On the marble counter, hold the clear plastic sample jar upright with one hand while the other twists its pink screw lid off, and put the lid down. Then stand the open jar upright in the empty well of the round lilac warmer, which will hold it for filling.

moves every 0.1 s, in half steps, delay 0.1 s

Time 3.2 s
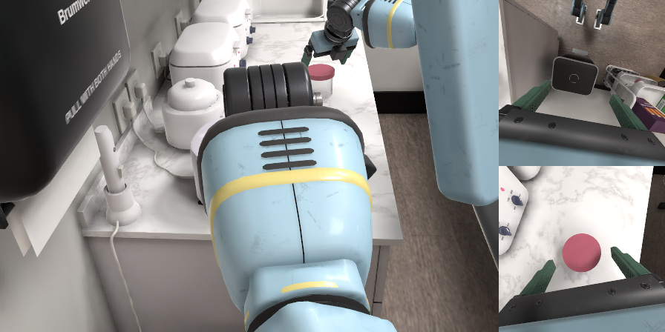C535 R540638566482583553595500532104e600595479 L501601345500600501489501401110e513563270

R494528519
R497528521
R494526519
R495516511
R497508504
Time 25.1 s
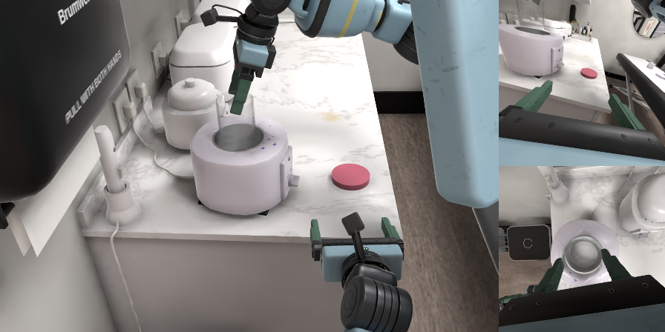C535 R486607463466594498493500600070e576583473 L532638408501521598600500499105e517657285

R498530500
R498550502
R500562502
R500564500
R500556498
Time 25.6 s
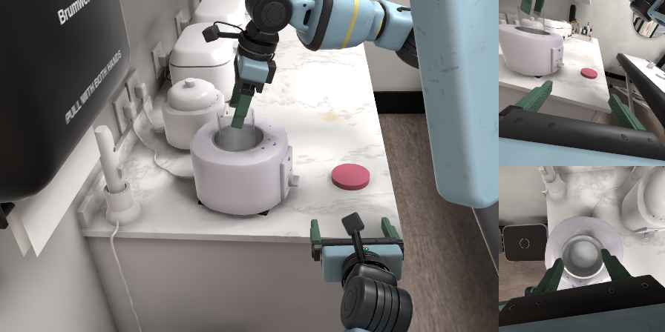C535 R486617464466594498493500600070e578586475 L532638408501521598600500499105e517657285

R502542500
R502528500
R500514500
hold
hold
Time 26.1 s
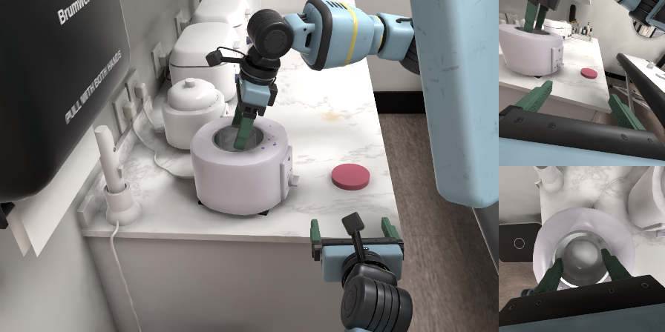C535 R486627463466594497493500600070e579590476 L532638408501521598600500499105e517657285

R500502500500500500510
R500502500500500500504
R500498500
R499484504
R502464502e496498499
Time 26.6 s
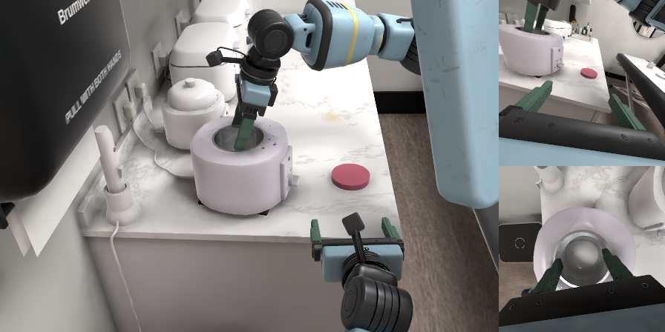C535 R486627463466594497493500600074e579590476 L532638408501521598600500499105e517657285

R516444500e504494499 Le494492499
R536438501
R563450504
R588472506
R598484507
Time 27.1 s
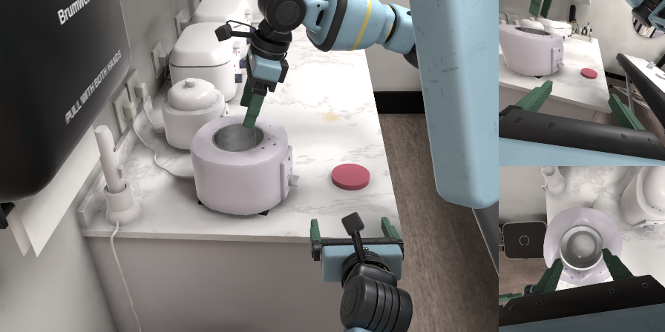C535 R496613464465594498493500600074e587591478 L532638408501520598600500499105e516656284

R598486507
R589488504
R581488503
R561492504
R541496503
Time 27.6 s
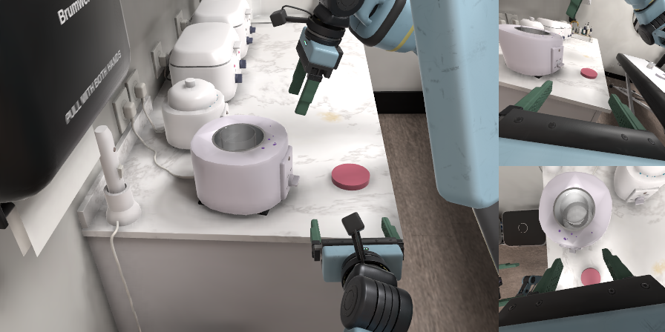C535 R519610466465594498493500600074e601604480 L532638408501521598600500498105e516656284

R518498502
hold
R500500500
hold
hold
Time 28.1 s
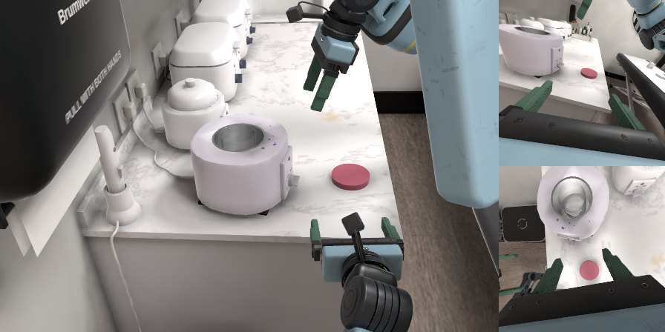C535 R523609466465594498493500600074e602605480 L532638408501521598600500499105e517656284

hold
hold
hold
hold
hold
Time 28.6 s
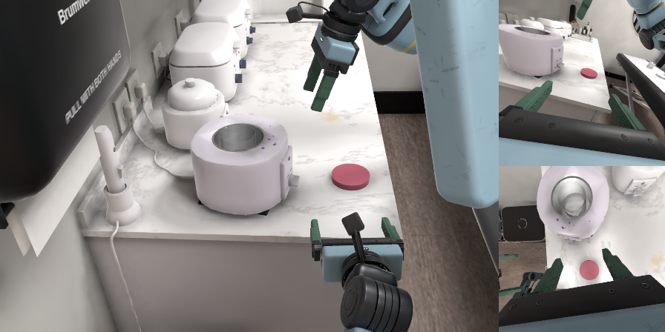C535 R523609466466594498493500600074e602605480 L532638408501521598600500499105e517656284

done
